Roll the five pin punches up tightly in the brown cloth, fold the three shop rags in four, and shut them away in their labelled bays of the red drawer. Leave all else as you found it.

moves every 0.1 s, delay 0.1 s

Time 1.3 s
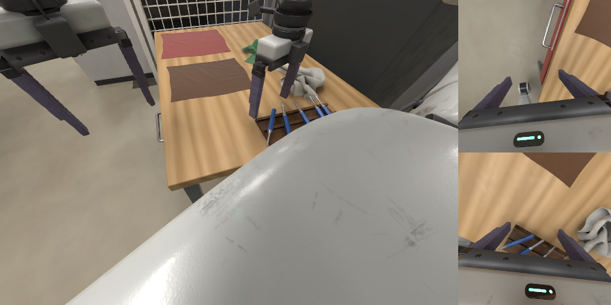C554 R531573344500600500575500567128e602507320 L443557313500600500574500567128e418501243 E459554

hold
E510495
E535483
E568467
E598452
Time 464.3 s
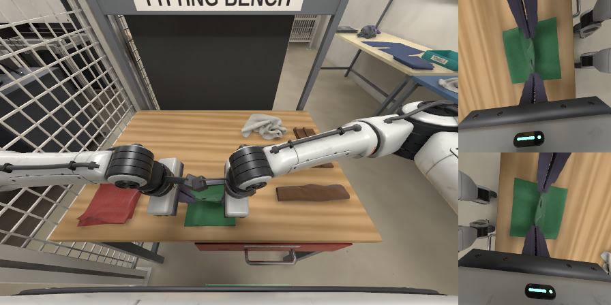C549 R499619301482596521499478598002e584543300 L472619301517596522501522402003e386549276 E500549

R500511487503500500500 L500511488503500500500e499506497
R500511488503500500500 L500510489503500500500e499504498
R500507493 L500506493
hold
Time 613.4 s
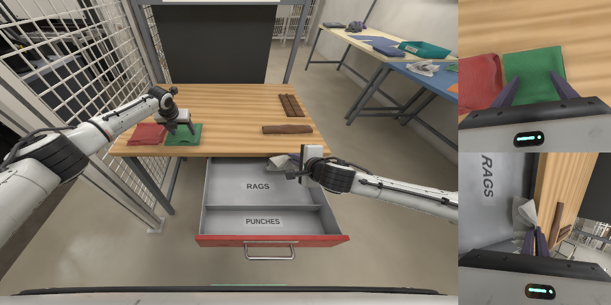C549 R567621351499564577499423564005e629560260 L446626391500591541600500501084e417558294 E500549

R506519507 L505501499
R500522507 L506502499
R499521505 L507501499
R500516500499501500500 L512501497
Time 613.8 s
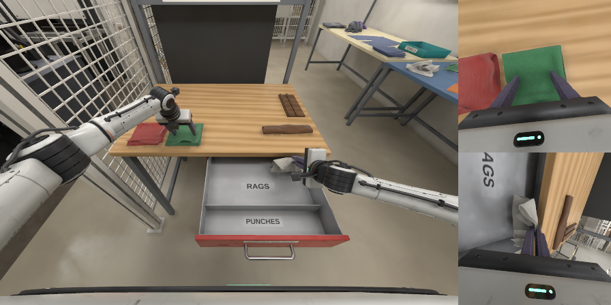C549 R572630354499564577499423564005e629562259 L447626390499591541600500502084e418558294 E500549

R500511495 L516501496e505498503
R500510493498500500500 L518501496
R500511492 L519501496500500500500
R500510493498500500500 L518502496
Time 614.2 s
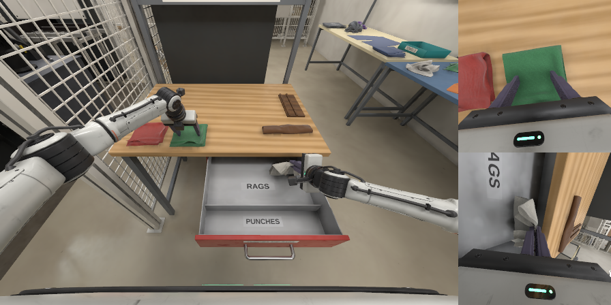C549 R572636353499566576499424566005e628564259 L453626389499591541600500502084e420558295 E500549

R500510492 L518501496
R500511491498500500500 L518501496
R500511490497500500500 L519501496
R500511490496500500500 L519501496499500500500
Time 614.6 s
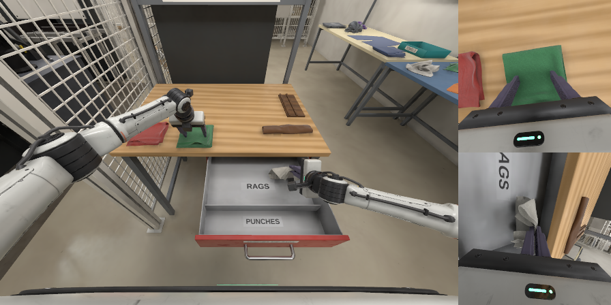C549 R572640349499567574499426567005e628566258 L461626387499591541600500502084e423558296 E500549

R500511489496500500500 L518501496
R501511489496500500500 L518501496
R501511489496500500500 L519501496499500499500
R500511489497500500500 L519501496
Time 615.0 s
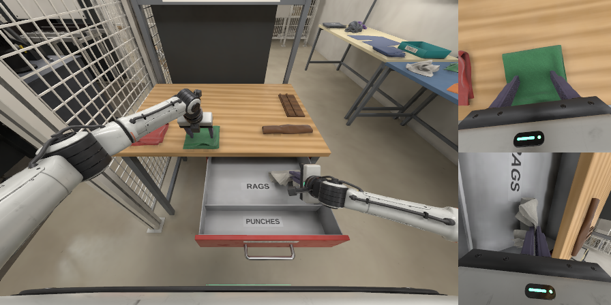C549 R572645344499571570499430571005e628566257 L469626386499592540600501502084e428559297 E500549

R500511490497500500500 L517501497499500500500
R500507494 L510501498
hold
L500501500
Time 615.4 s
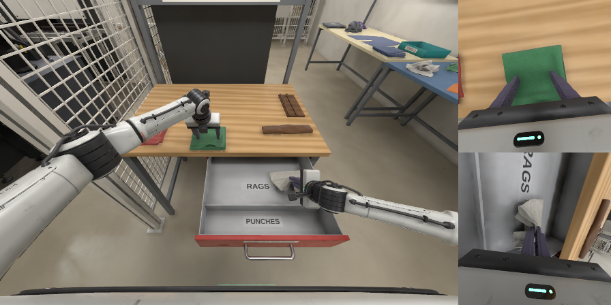C549 R572649340499574567499433574005e628567256 L476626384499592539600501502084e433559298 E500549

hold
hold
hold
R500503498498500500500 L509501498
R500506495496500500500 L518501496
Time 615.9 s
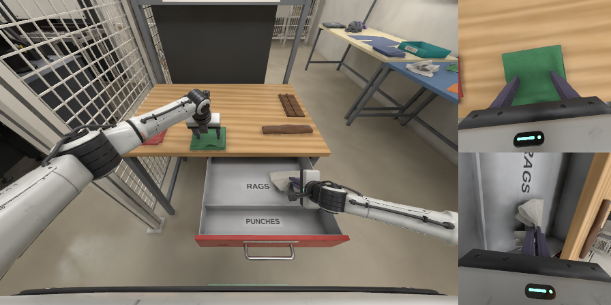C549 R572649340499574567499433574005e628567256 L477626384499592539600500502084e433559298 E500549

R500508493496500500500 L521501495499500500500e514497502
R500508493496500500500 L521501494e514496502
R500508493496500500500 L521501494499500500500
R500508494496500500500 L521501495
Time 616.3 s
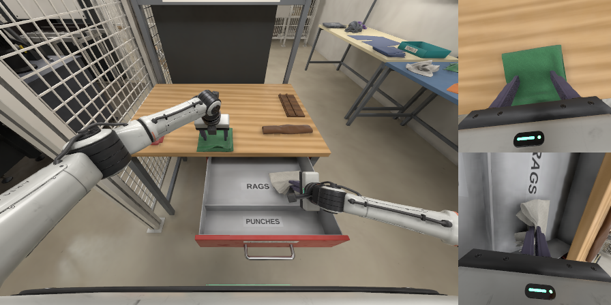C549 R572653337499578562499438578005e628567257 L486626382499592538600500502084e438558298 E500549

R500508494496500500500 L520501495
R500506495496500500500 L519501495
R500506496495500500500 L520501495
R500506496495500500500 L521501495
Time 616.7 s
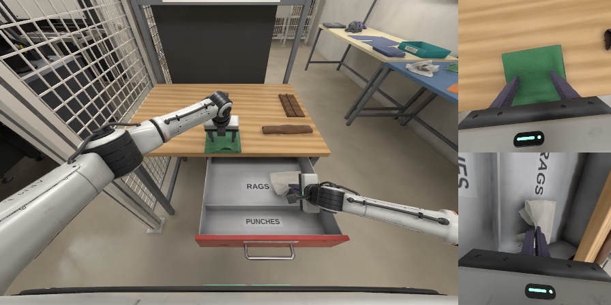C549 R572656335499582557499443582005e627567257 L495626380499593538600501502084e445558299 E500549

R500507496495500500500 L520501495
R500507496496500500500 L518501495
R500504497 L511501497
R500501499499500500500
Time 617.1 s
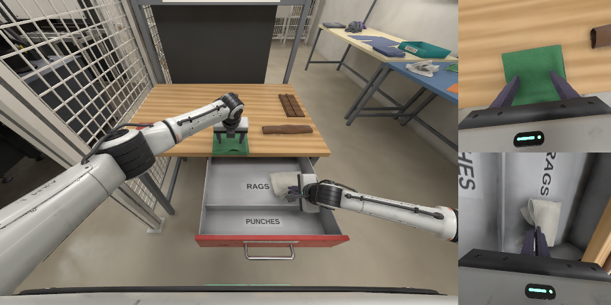C549 R572659333499585552499448585005e626567259 L503626378499593538600501502084e451558298 E500549

hold
hold
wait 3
R500502499499500500500
R500504498497500500500
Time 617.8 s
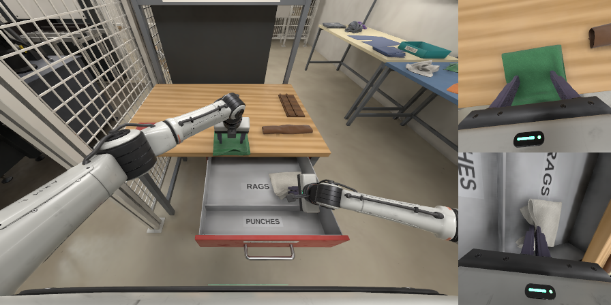C549 R572659333499586551499449586005e626567259 L503626377499593538600501501084e452558298 E500549

R500505498497500500500
R500505499497500500500
R500505498497500500500
R500505498497500500500
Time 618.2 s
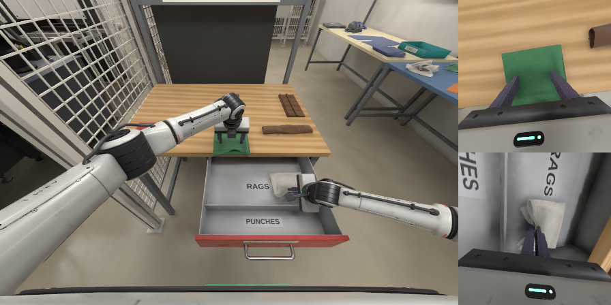C549 R572661332499588547499453588005e626567260 L503626377499593538600501501084e452558298 E500549

hold
R500502500499500500490
R500501500
hold
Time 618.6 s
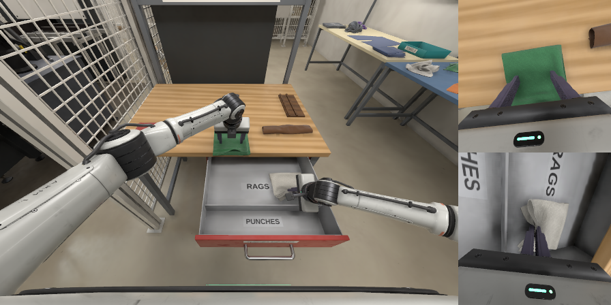C549 R572662332499589546499454589005e625567261 L503626377499593538600501501084e452558298 E500549

hold
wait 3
R500501499499500500510
R500500499499500500509
R500499499
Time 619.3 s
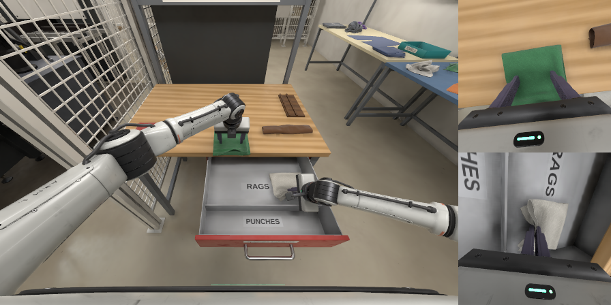C549 R572662332500589546499454589004e625567261 L503626377499593538600500501084e452558298 E500549

R500499499499500500512
R500498500499500500500
R500498501499500500500
R500498501
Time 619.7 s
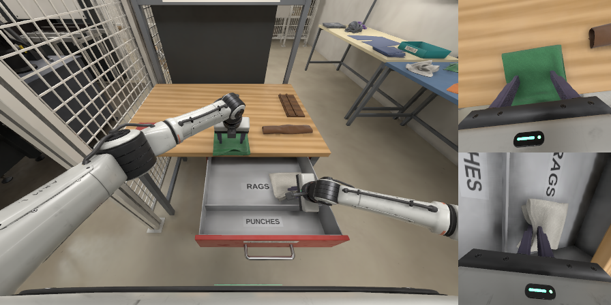C549 R572661331500590544499456590013e625567261 L503626377499593538600501501084e452558298 E500549

hold
hold
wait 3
R500498497
R500495495499500500504
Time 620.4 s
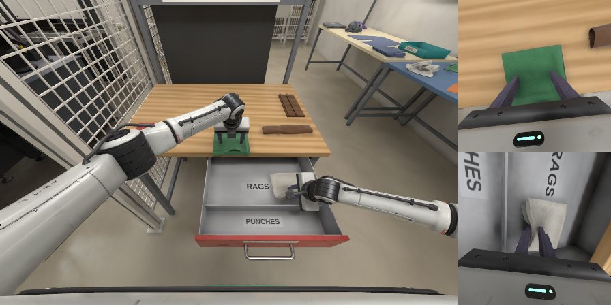C549 R572661331500590544499456590020e625567261 L503626377499593538600500501084e452558298 E500549

R500493495
R500493495499500500506
R501494495e504492500
R500493496499500500508e504493500
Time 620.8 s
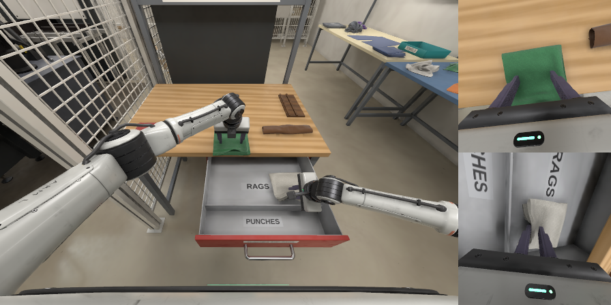C549 R572658329500590543499457590021e627565260 L503626377499593538600500501084e452558298 E500549

R498487497500500500500
R497481498501500500503
R497478501502500500500
R496477501502500500503
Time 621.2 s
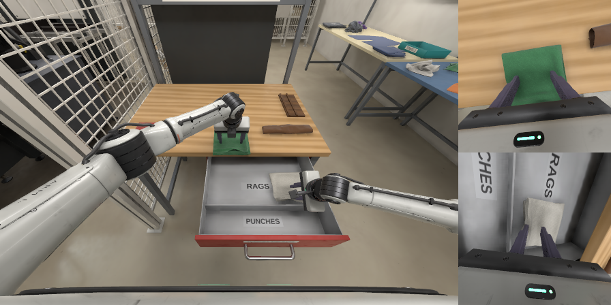C549 R571652328500590543499457590032e628562259 L503626377499593538600500501084e452558298 E500549

R496477500502500500500
R497479500502500500500
R498488500
R499497500501500500500
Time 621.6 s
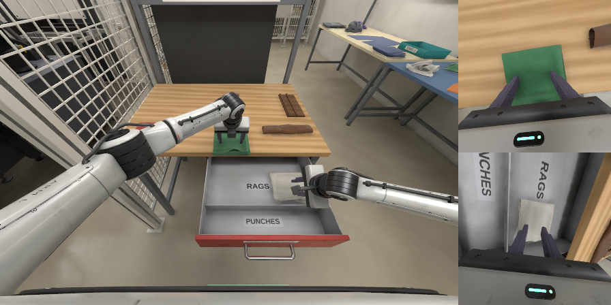C549 R570642328499589546499454589035e630558258 L503626377499593538600500501084e452558298 E500549

hold
hold
R482497508507500500503
R465493515514500500504
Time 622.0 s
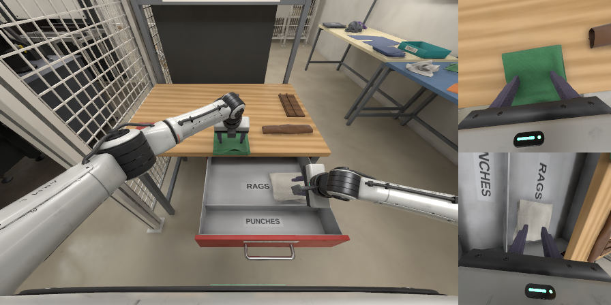C549 R569641328499588547499453588035e630558258 L503626377499593538600500501084e452558298 E500549

R457492517516500500500
R458492517516500500506
R458491516516500500500e473525519
R458491516517500500500
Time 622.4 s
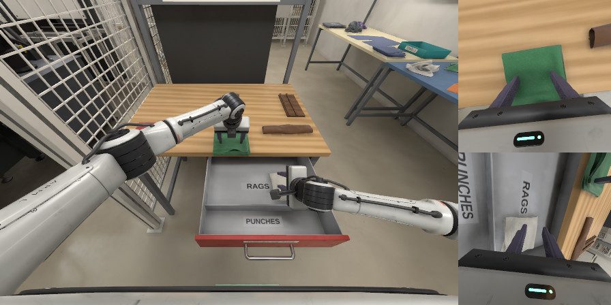C549 R553638335499575566499434575041e621569265 L503626377499593538600500501084e452558298 E500549

R458491516517500500500
R458491515516500500504
R458490515516500500500
R458490516517500500500e462520511
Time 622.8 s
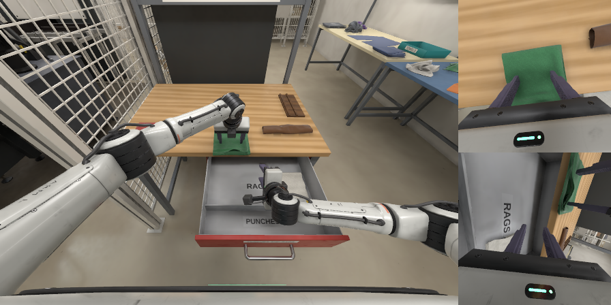C549 R534634341499557582499418557045e607581272 L503626377499593538600500501084e452558298 E500549

R458490519518499500500e460517511
R458490523518499500500e457515510
R457491524518500501500e454513509
R460491523517500501500
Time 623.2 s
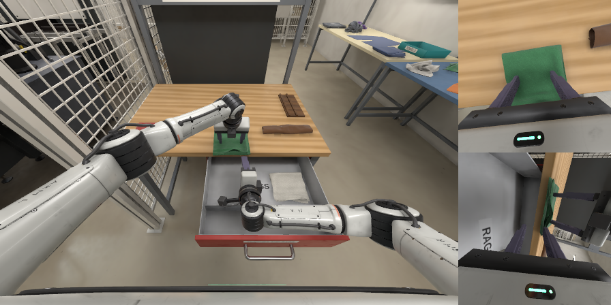C549 R515629350499533594499406533045e588589276 L503626377499593538600501501084e452558298 E500549

R476494518510499500500
R493498513504499500500
R501500512
R500499511501500500500
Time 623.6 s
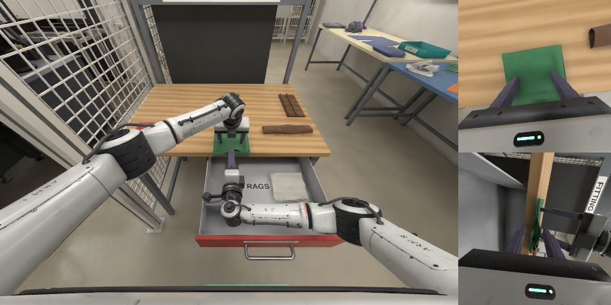C549 R504627358499516599500401516045e575592278 L503626377499593538600500501084e452558298 E500549

R500496507502500500500
R500494502502500500500
R501494500503500500500
R501494500503500500500 L500501500
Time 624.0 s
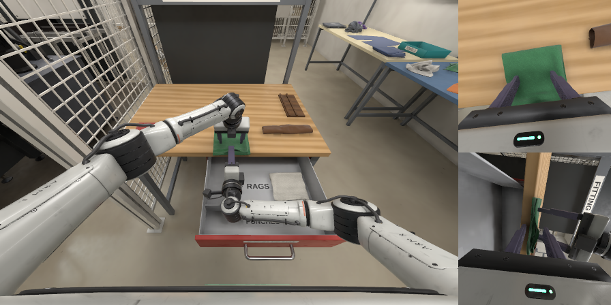C549 R504625360499514599500401514045e574591279 L503626377499593538600500501084e452558298 E500549

L500501497499500499500
R500499500 L500501494
L500501493499500500500
L500501492
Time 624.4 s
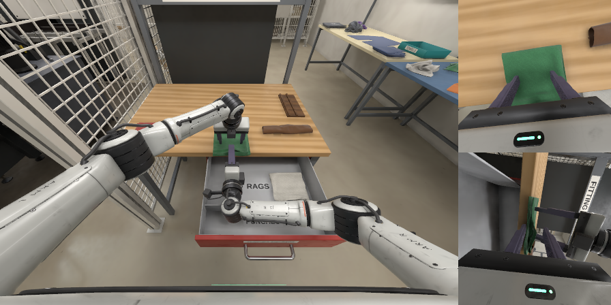C549 R504623360499511599500401511045e574591279 L503626376500593537600500501084e450558298 E500549

L500501493498500500500
L499501493
L500501492
L500501492499500500500
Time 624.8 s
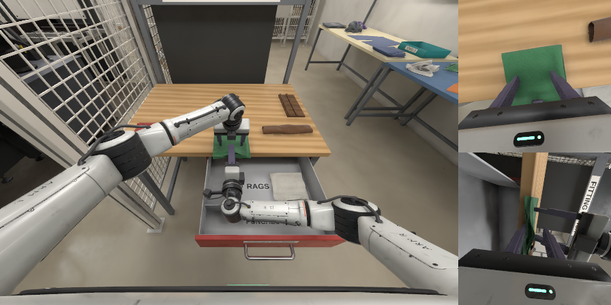C549 R504623360499511599500401511045e574591279 L503626373499593536600500501084e449559298 E500549

L500501493
L500501494e496498501
L500501496499500500500
hold
